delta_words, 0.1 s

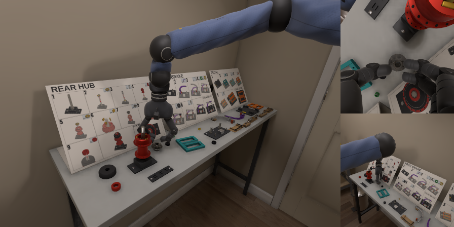R -29 377 624, 0 100 -1, -99 1 11, 21, tips 0 -23 159, 15 21 161, -15 21 160. Base. Camera 421, 2 38 93, 100 -7 0

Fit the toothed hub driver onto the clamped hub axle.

R down 11 near 2 tipaway 0 close 1t500500500i500500500m500500500 B500500500
